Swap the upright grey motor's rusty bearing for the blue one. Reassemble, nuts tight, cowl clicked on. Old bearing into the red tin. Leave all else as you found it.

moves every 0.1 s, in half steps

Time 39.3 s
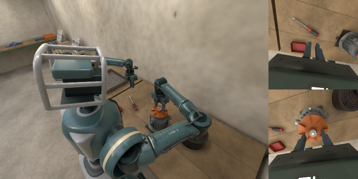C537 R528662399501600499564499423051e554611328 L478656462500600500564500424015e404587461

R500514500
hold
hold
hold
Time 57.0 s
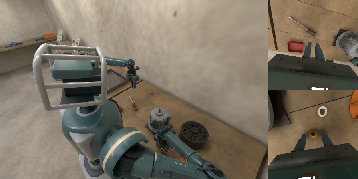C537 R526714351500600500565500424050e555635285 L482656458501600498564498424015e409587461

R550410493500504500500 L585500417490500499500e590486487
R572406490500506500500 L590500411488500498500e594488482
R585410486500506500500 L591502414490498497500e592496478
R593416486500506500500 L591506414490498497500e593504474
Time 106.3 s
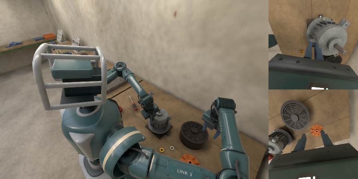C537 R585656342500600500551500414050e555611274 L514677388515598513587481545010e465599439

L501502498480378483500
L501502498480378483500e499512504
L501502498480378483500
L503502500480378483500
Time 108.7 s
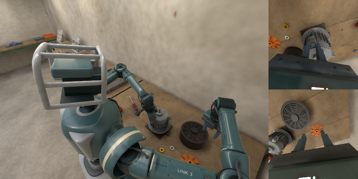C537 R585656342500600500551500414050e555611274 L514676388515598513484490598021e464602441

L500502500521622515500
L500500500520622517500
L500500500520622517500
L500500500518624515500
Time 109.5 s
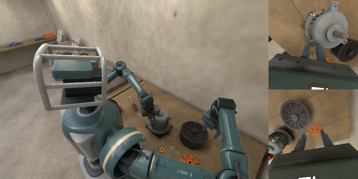C537 R585656342500600500551500414050e555612274 L514676388515598513597487482021e465597439

L500500500520622517500
L500500500518622515500
L500500500518622515500
L499502502520622517500e501488496
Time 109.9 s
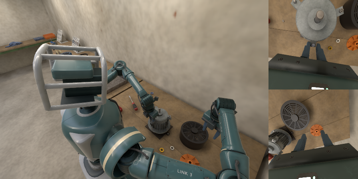C537 R585656342500600500551500414050e555612274 L514677388515598513549504413021e465596438

L500502500521622515500
L501502498520622514500
L500502500518614515500
L499500502512574510500
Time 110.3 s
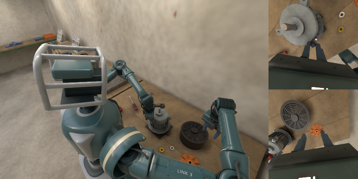C537 R585656342500600500551500414050e555612274 L514677388515598513476516404021e465594438

L500500500505530504500
hold
hold
L500500500494464495488
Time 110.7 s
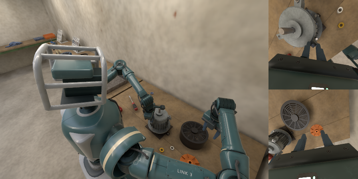C537 R585656342500600500551500414050e555612274 L514677388515598513465518408020e465594438

L500500500489428491500
L500500500485400487500e500500500
L500500500482386485500
L500500500480380483500
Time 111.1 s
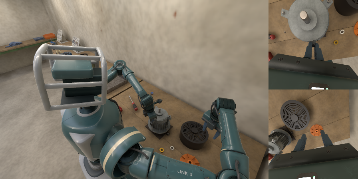C537 R585656342500600500551500414050e555612274 L514677388515598513537507407010e465595438

L500500500479378485500
L500500500479378485500
L500500500479378485500
L501500498480378483500e500502500
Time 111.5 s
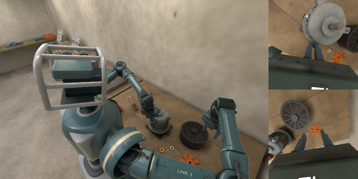C537 R585656342500600500551500414050e555612274 L514677388515598513595490469010e465597439

L501500498480376483500
L501500498480378483500
L501500498479378485500
L501500498480378483500
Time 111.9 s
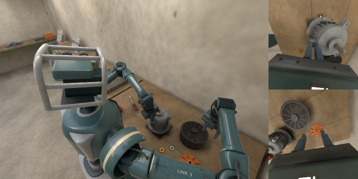C537 R585656342500600500551500414050e555612274 L514677388515598513582481555010e465599439

L501500498480378483500
L500500500480378483500
L500500500480378483500
L500500500480378483500e499512504
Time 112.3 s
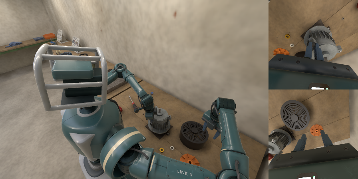C537 R585656342500600500551500414050e555612274 L514677388515598513508486599010e464602440

L501500498480378483500
L501500498479378485500
L500500500479378485500e500510500
L500500500479378485500
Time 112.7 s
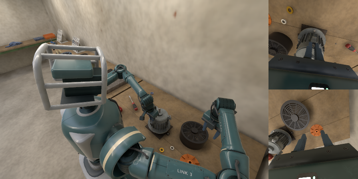C537 R585656342500600500551500414050e555612274 L514677388515598513436500577010e464605441

L501500498482378485500
L501500498480378483500
L501500498482386485500
L501500498488426490500
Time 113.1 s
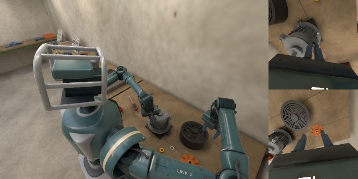C537 R585656342500600500551500414050e555612274 L514677388515598513401515501010e464608442

L501500498495470496500
hold
hold
L501498498505536504510
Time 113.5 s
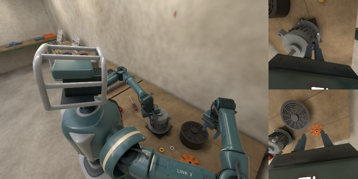C537 R585656342500600500551500414050e555612274 L514677388515598514402516489010e464609442

L501498498511572509500
L500498500515602513500
L499500502518614515500
L499500502520620517500e502476494
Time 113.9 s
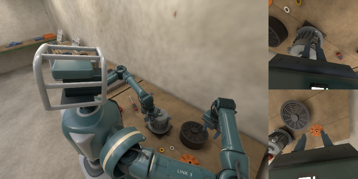C537 R585656342500600500551500414050e555612274 L514677388515598513420504559020e464606441

L500500500518622515500
L500500500518622515500
L500500500518622515500
L500500500521624515500
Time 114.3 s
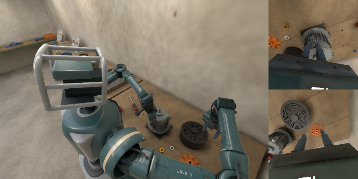C537 R585656342500600500551500414050e555612274 L514676388515598513494488599020e464603441

L500500500521624515500e504480493
L500500500520622517500
L500500500518622515500
L500500500518622515500
